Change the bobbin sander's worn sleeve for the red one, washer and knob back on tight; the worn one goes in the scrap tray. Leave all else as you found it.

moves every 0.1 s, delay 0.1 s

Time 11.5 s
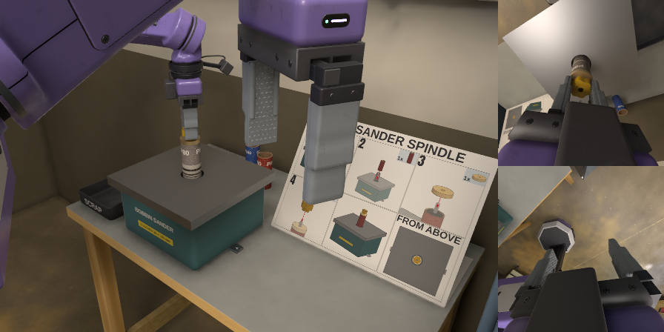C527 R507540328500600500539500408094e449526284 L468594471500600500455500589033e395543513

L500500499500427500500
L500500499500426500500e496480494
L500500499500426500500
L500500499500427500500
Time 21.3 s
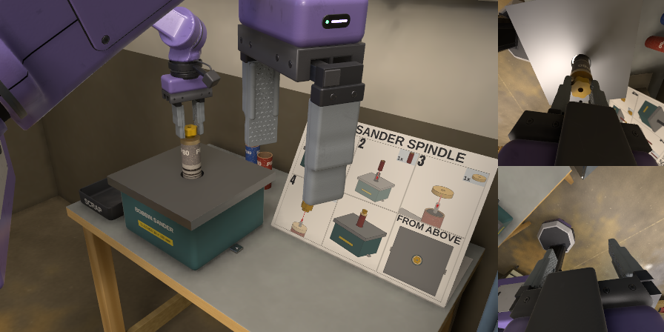C527 R508540328500600500539500408094e449526284 L467594471500600500579500561034e393500473

hold
hold
hold
L500500500500501500512
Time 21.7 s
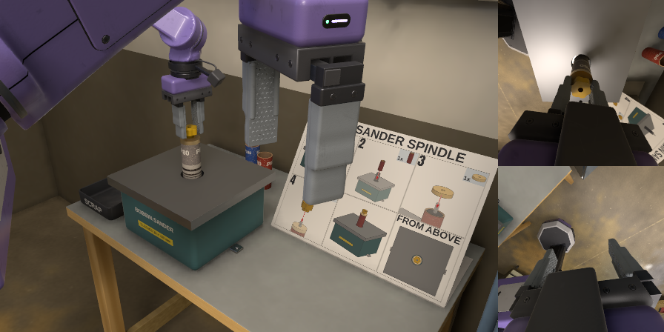C527 R508540328500600500539500408094e449526284 L467594471500600500577500564034e393500473

L500500500500504500500
L500500500500524500500
L500500500500547500500
L500501501500564500500e496515536
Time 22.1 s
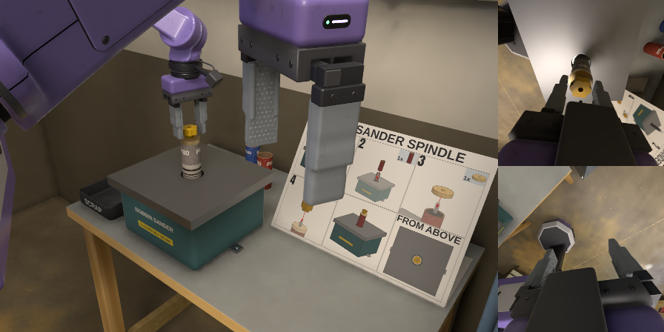C527 R508540328500600500539500408094e449526284 L467594471500600500589500545046e393501476

L500501501500571500500
L500500501500573500500e497522539
L500500500500573500500
L500500500500573500500e498525534
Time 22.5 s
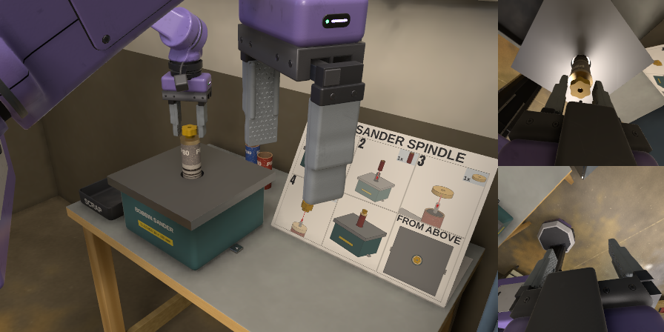C527 R508540328500600500539500408094e449526284 L467594471500600500593500463046e392507489

L500500500500573500500
L500500501500573500500e500527529
L500500501500573500500
L500500501500572500500e501527524
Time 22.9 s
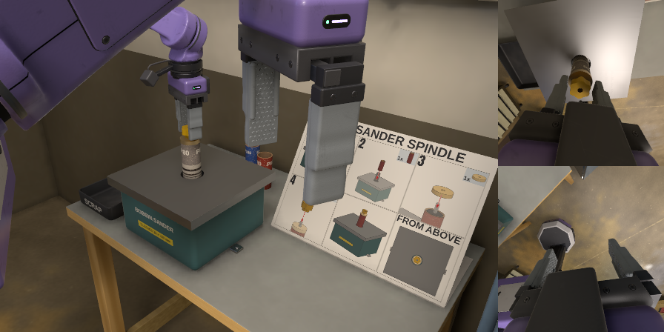C527 R508540328500600500539500408094e449526284 L467594471500600500533500406046e392516499

L500500500500572500500
L500500500500573500500e502526519
L500500500500573500500
L500500500500573500500e502525515
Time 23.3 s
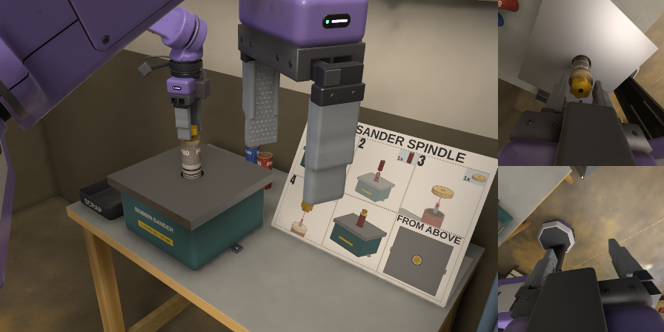C527 R508540328500600500539500408094e449526284 L468594471500600500451500413046e392525505

L500500500500573500500
L500500500500573500500e503525512
L500500500500573500500
L500500500500573500500
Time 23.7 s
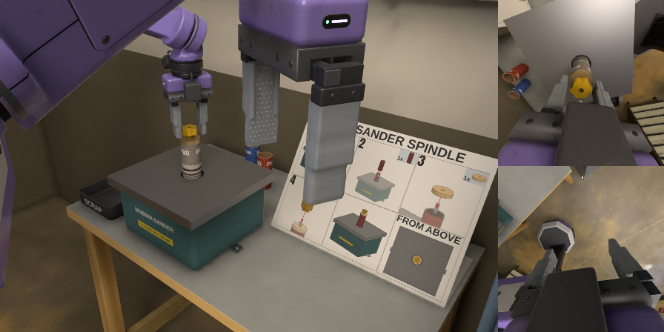C527 R508540328500600500539500408094e449526284 L468594471500600500402499480046e393533509

L500500500500573499500e502522509
L499500500500573499500
L499501500500573500500
L500500501500573500500e504522506
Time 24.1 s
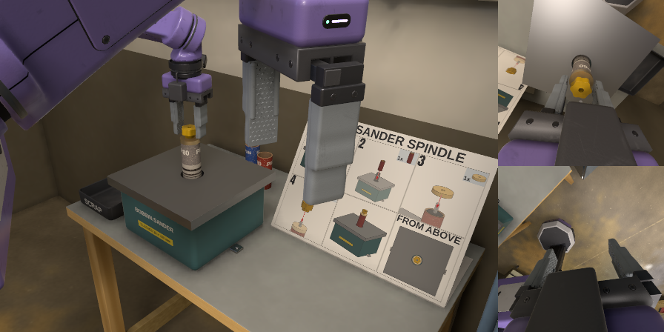C527 R508540328500600500539500408094e449526284 L467594471500600500421500561046e394539512

L500500500500573500500
L500500500500573500500
L500501500500573500500e505521503
L500500500500573500500
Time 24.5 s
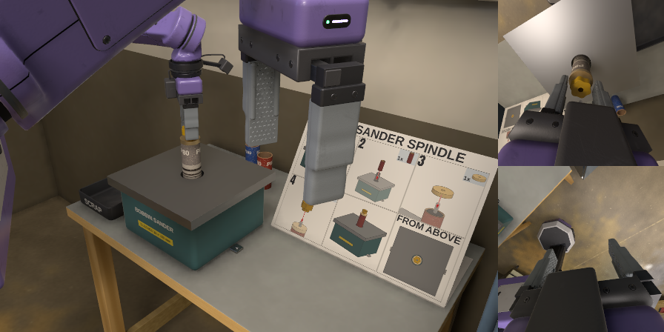C527 R508540328500600500539500408094e449526284 L467594471500600500494500600046e395546513

L500500500500573500500
L500500500500573500500e504521502
L500500500500569500500
L500500500500549500500
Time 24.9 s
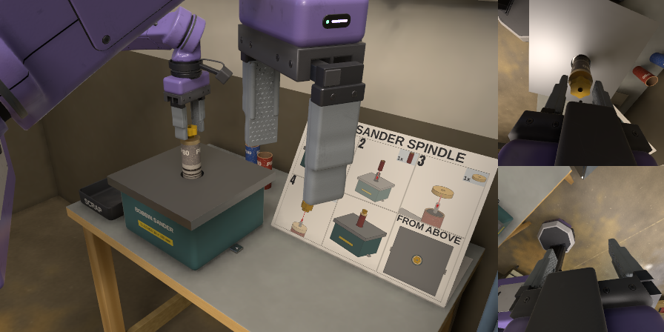C527 R508540328500600500539500408094e449526284 L468594471500600500571500571046e397553514

L500500500500526500460
L500500500500509500460
L500500500500502500465
hold
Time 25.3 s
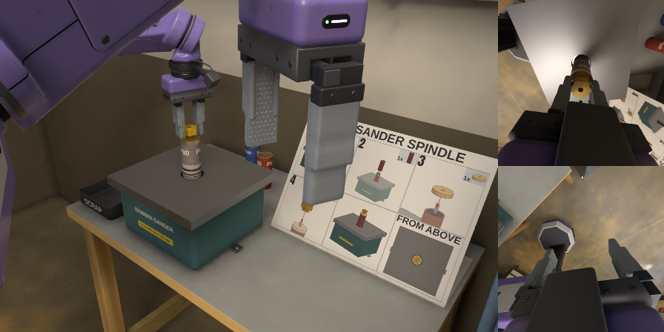C527 R507540328500600500539500408094e449526284 L467594471500600500585500552034e397555514

L500500501500496500500
L500500501500476500500
L500500501500453500500e497489500
L500500501500435500500
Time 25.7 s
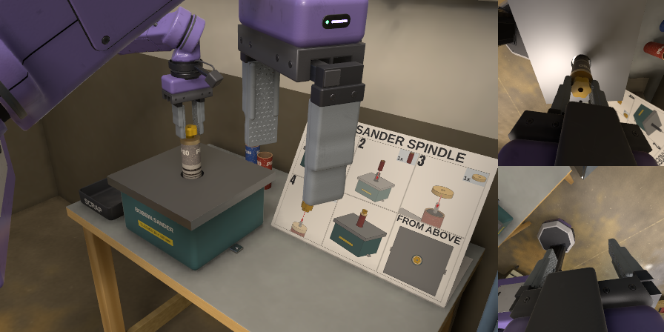C527 R508540328500600500539500408094e449526284 L467594471500600500572500570034e397553514

L500500500500429500500
L500500500500427500500e496481498
L500500500500427500500
L500500500500427500500
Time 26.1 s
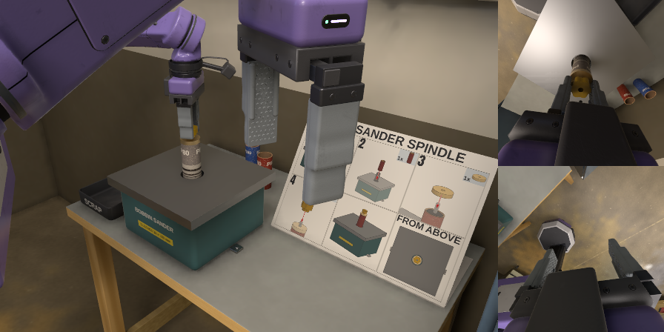C527 R508540328500600500539500408094e449526284 L468594471500600500485500599034e396547513

L500500500500427500500e496480496
L500500500500427500500
L500500500500427500500
L500500500500427500500e497480494
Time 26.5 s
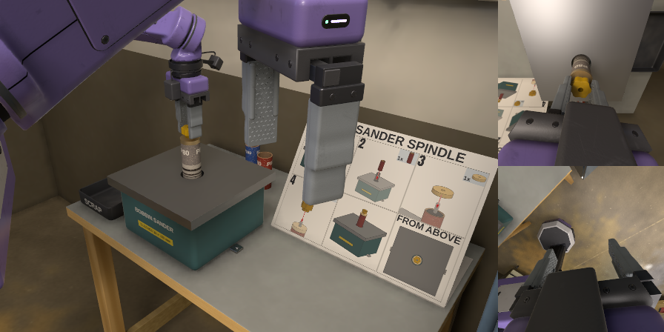C527 R507540328500600500539500408094e449526284 L467594471500600500422500563034e394539512

L500500500500427500500
L500500500500426500500e497481493
L500500500500426500500
L500500499500427500500
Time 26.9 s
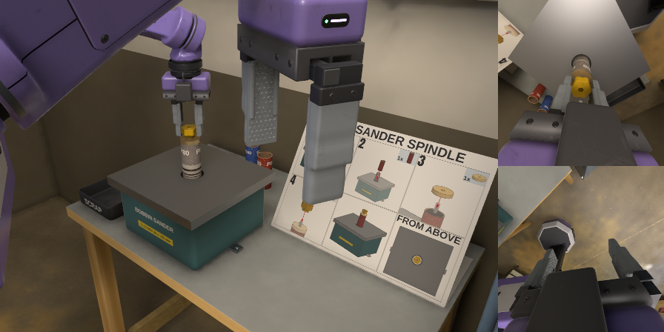C527 R507540328500600500539500408094e449526284 L467594471500600500404500471034e393533509

L500500499500427500500e498478489
L501500499500427500500
L501500500500427500500
L501500500500427500500e498476484
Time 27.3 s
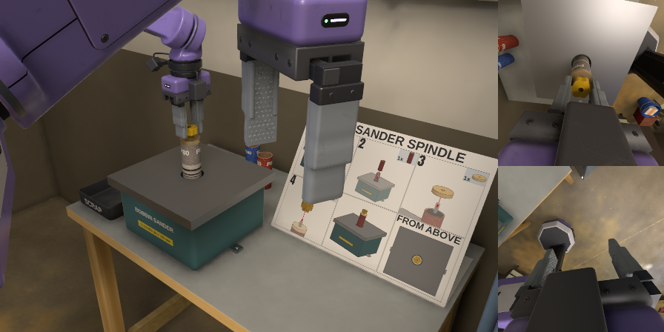C527 R507540328500600500539500408094e449526284 L467594471500600500449500414034e392524505

L501500500500427500500
L501500500500427500500e499477481
L501500500500427500500
L501500500500426500500e500476476
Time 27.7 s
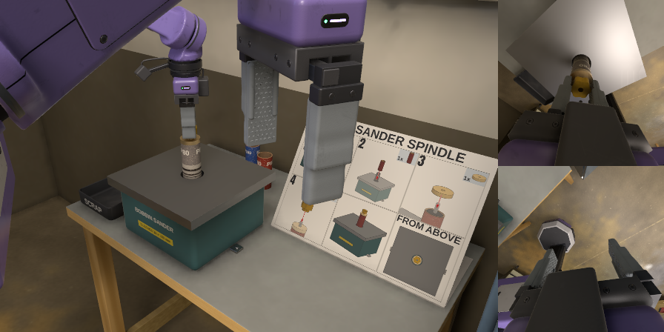C527 R507540328500600500539500408094e449526284 L467594471500600500531500405034e391516499

L501500500500426500500
L501500500500427500500e501476472
L501500500500427500500
L501500500500427500500e503478467
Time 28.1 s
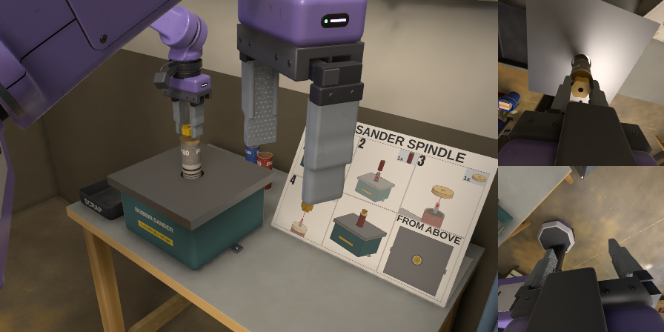C527 R507540328500600500539500408094e449526284 L467594471500600500592500462034e392508489

L501500500500427500500
L500500500500427500500e504481463
L500500501500431500500
L500500501501451500500
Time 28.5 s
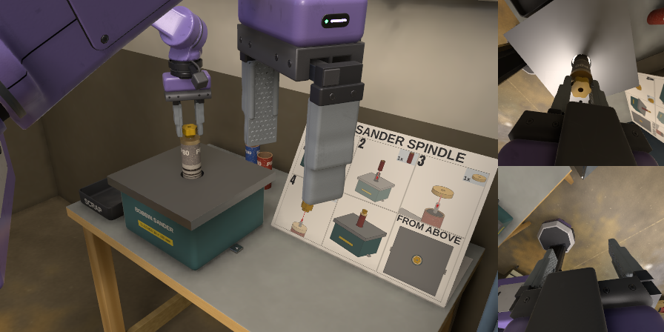C527 R508540328500600500539500408094e449526284 L467593471500600500590500544034e393501477

L500500501501473500500
hold
L500500501500498500500
hold
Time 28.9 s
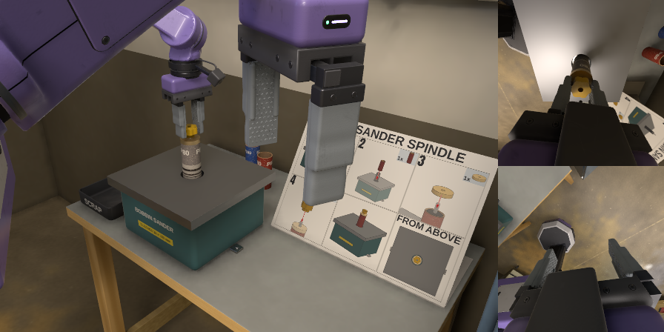C527 R508540328500600500539500408094e449526284 L467593471500600500577500564034e393499473

hold
L500500501500500500512
hold
hold
hold
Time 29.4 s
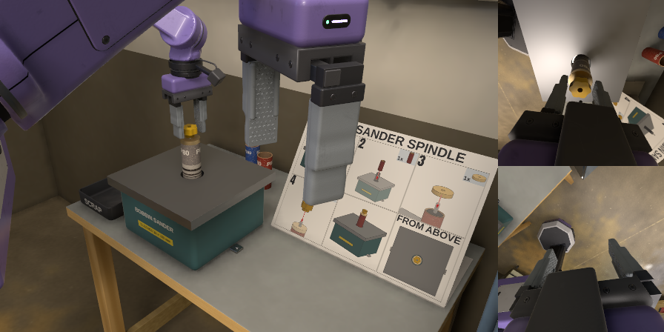C527 R508540328500600500539500408094e449526284 L467594472500600500577500564046e393499473

L500500499500513500500e499504509
L500500499500536500500
L500500499500557500500e496514532
L500501500500569500500
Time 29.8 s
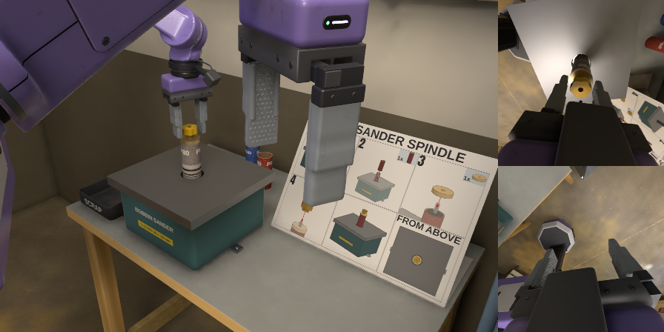C527 R508540328500600500539500408094e449526284 L467593471500600500593500536046e392502478

L500500501500572500500e496520539
L500500501500573500500
L500500500500573500500e497524535
L500500500500573500500
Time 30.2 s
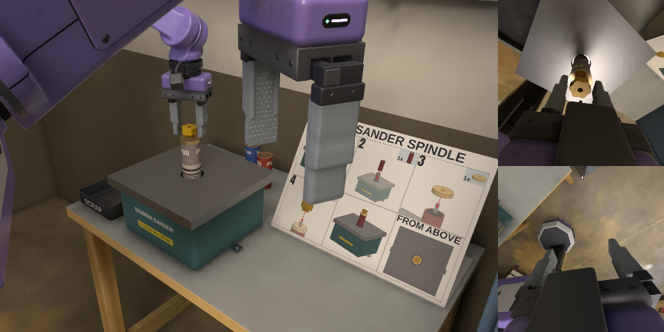C527 R508540328500600500539500408094e449526284 L467594471500600500589500454046e392509490

L500500500500573500500e499526530
L500500501500573500500
L500500500500573500500e500527525
L500500500500573500500
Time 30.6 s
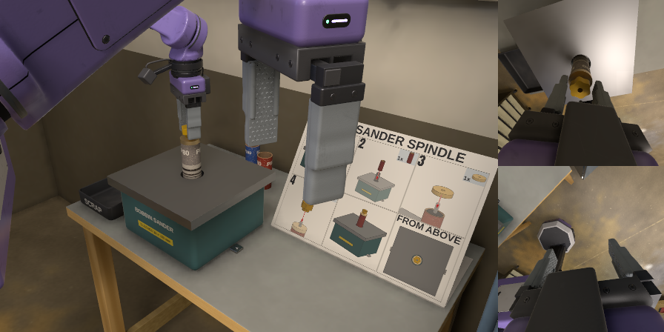C527 R508540328500600500539500408094e449526284 L467594471500600500513500401046e392517500

L500500500500573500500
L500500500500572500500e502525518
L500500500500573500500
L500500500500573500500
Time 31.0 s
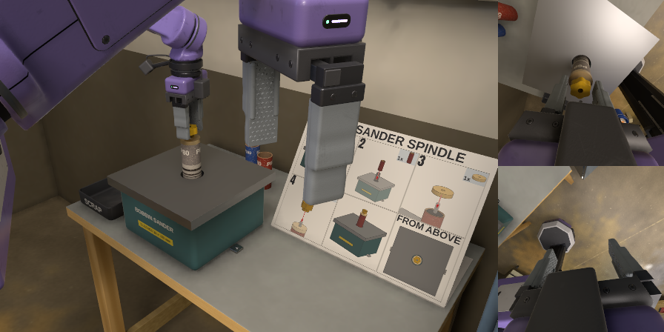C527 R508540328500600500539500408094e449526284 L468593471500600500433500425046e392526506

L500500500500573500500e502524513
L500501500500573500500
L499501500500573500500
L500500501500573500500e503523509
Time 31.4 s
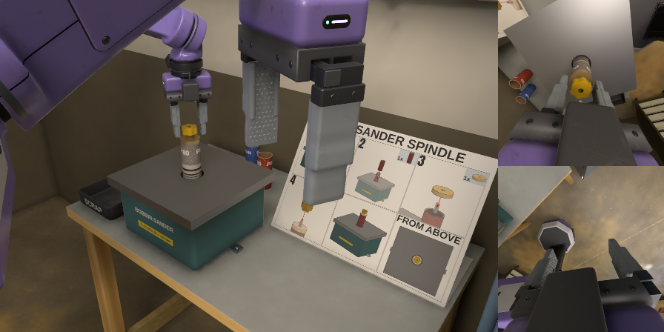C527 R508540328500600500539500408094e449526284 L468594471500600500400500491046e393533510

L500500500500573500500
L500500500500573500500
L500500500500573500500e504522506
L500500500500573500500
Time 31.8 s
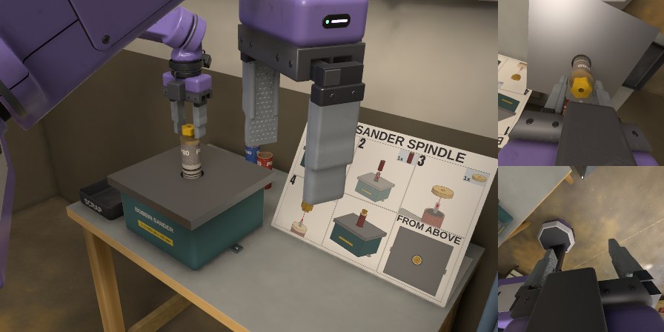C527 R508540328500600500539500408094e449526284 L468594471500600500436500576046e394540512

L500500500500573500500
L500500500500573500500e503520504
L499500500500573500500
L499500500500573500500e504523503
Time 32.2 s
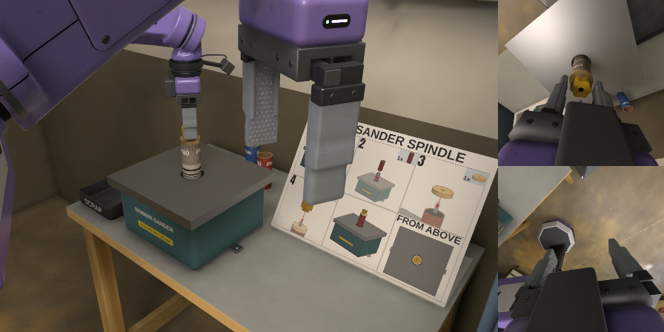C527 R508540328500600500539500408094e449526284 L468594471500600500505500600046e396547513

L500500500500573500500
L500501500500573500500
L500500500500560500500
L500500500500537500500
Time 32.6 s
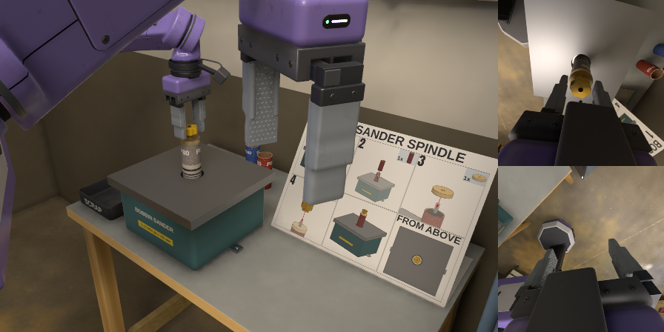C527 R508540328500600500539500408094e449526284 L467594471500600500577500564046e397554514

L500500500500516500460
L500500500500504500460
L500500500500501500460
hold
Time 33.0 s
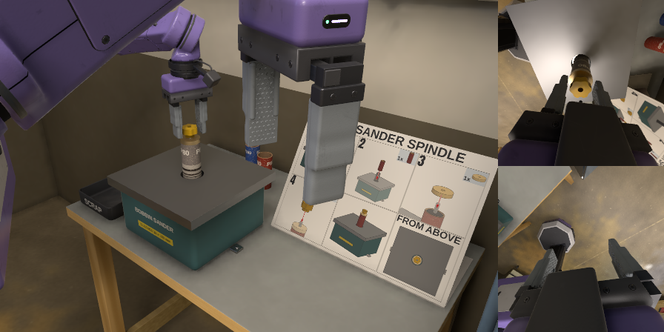C527 R508540328500600500539500408094e449526284 L468594471500600500585500553046e397555514

hold
hold
L500500501500500500466
hold
L500500501500487500500e500500500
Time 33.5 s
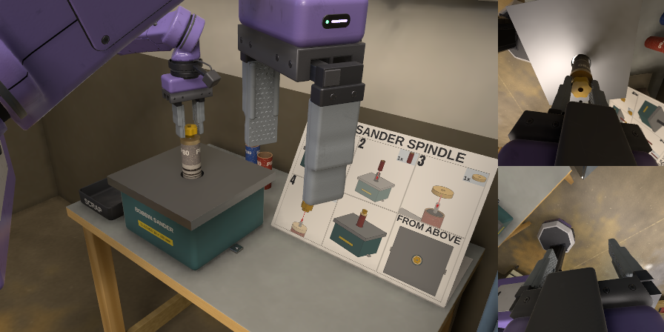C527 R508540328500600500539500408094e449526284 L467594471500600500585500552033e397555514

L500500501500464500500
L500500500500443500500
L500500500500431500500e496481499
L500500500500428500500
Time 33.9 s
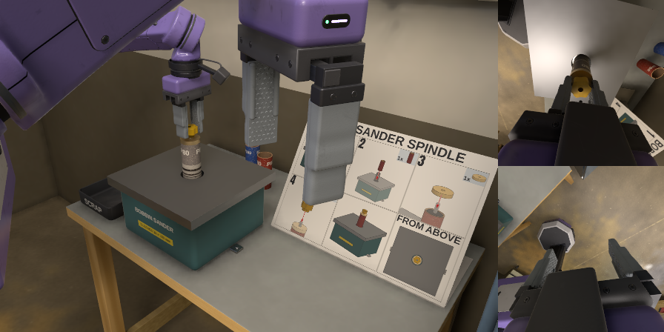C527 R507540328500600500539500408094e449526284 L468594471500600500547500588033e396551514

L500500500500427500500
L500500500500427500500e496480497
L499500500500426500500
L499500500500426500500e496482496
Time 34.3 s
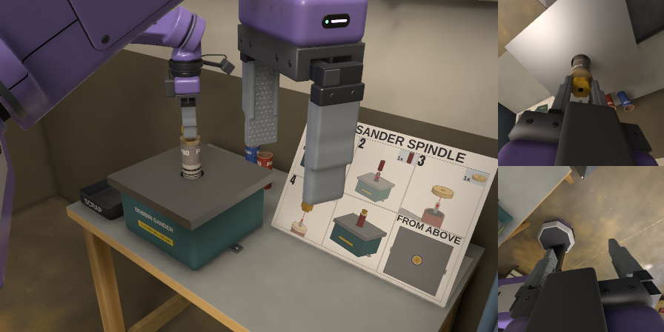C527 R508540328500600500539500408094e449526284 L468593471500600500465500594033e395544513

L500500499500427500500
L500500499500427500500
L500500499500427500500e497480494
L500500499500427500500
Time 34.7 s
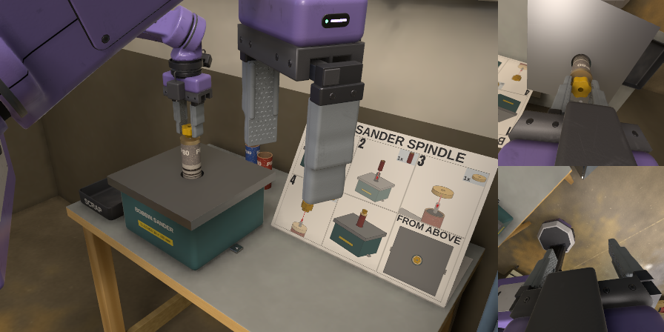C527 R507540328500600500539500408094e449526284 L467593471500600500403500524033e394537511

L500500499500427500500
L500500499500427500500e497479491
L500500499500427500500
L501500499500427500500e497479489
